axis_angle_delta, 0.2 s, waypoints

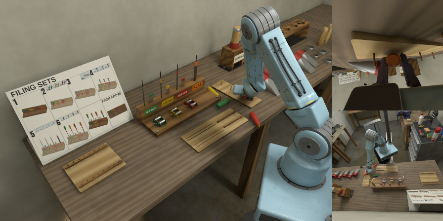R 318 -381 30, 10 -64 -76, 99 15 0, 25. Camera 260 765 819, 31 -71 -63, -92 -39 -1

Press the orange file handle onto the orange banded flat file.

position: 0.6 0.1 2.5; rotation: 0.65 -0.55 -0.52 2.4; gripper: 0.0
